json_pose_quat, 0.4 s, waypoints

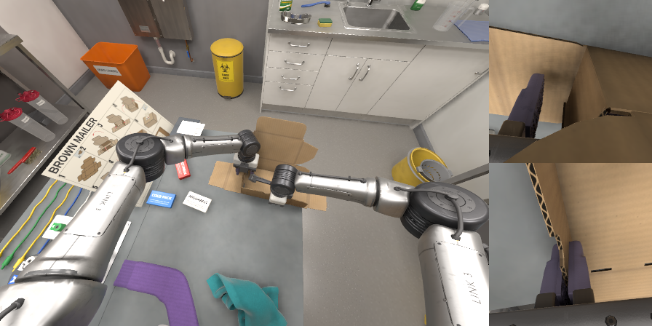R 453 -61 46, 0 0 -100, 100 -3 0, 3. L 547 79 28, -18 1 -98, -3 -100 -1, 50. Base. Camera 225 14 693, 48 10 -87, 21 -98 0
{"right": {"position": [0.453, -0.061, 0.046], "rotation": [0.001, -0.716, -0.698, -0.001], "gripper": 0.003}, "left": {"position": [0.547, 0.079, 0.028], "rotation": [0.005, -0.996, 0.013, 0.089], "gripper": 0.050}, "base": [0.000, 0.000, 0.000]}

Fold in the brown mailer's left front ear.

{"right": {"rotation": [0.002, -0.717, -0.697, 0.000], "gripper": 0.001}, "left": {"position": [0.530, 0.078, 0.015], "rotation": [0.002, -0.999, 0.013, 0.037]}}
